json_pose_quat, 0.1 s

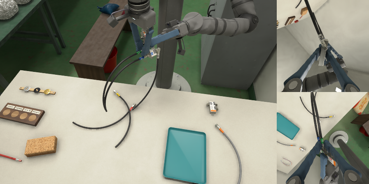R 665 -79 280, -4 3 -100, -65 -76 0, 10. L 626 -58 282, 75 -65 13, 46 65 61, 16. Camera 1228 13 753, -61 -13 -78, -16 99 -4
{"right": {"position": [0.665, -0.079, 0.280], "rotation": [0.008, -0.937, 0.348, 0.026], "gripper": 0.010}, "left": {"position": [0.626, -0.058, 0.282], "rotation": [0.750, 0.419, 0.511, -0.021], "gripper": 0.016}}

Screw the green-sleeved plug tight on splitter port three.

{"right": {"rotation": [0.009, -0.937, 0.347, 0.027], "gripper": 0.007}, "left": {"position": [0.626, -0.060, 0.280], "rotation": [0.746, 0.478, 0.459, 0.062], "gripper": 0.000}}
